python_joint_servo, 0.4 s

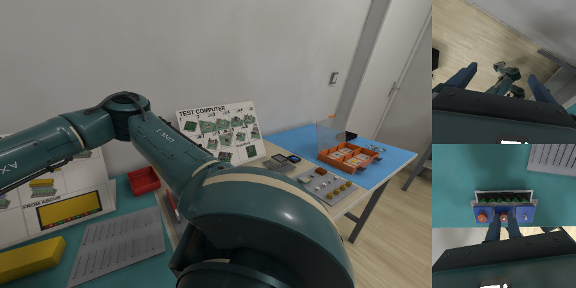R joints 109 29 -101 110 -75 83 111, 394 -72 101, 0 0 -100, -54 -84 0, 16. L joints 82 135 -65 135 -72 100 -118, 141 469 140, 0 0 -100, 87 -50 0, 110. Torso joints 281. Base. Head -74 26. Camera 54 -89 440, 24 -87 -44, -96 -27 0
right.servo_j([1.896, 0.502, -1.766, 1.919, -1.309, 1.444, 1.937])
right.gripper.move(0.016)
left.servo_j([1.439, 2.357, -1.139, 2.349, -1.264, 1.746, -2.055])
left.gripper.move(0.110)
torso.move(0.281)
base.move(0.000, 0.000, 0.000)
head.move(-1.300, 0.451)

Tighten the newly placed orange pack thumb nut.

right.servo_j([1.899, 0.502, -1.769, 1.919, -1.308, 1.442, 1.973])
right.gripper.move(0.008)
head.move(-1.298, 0.451)
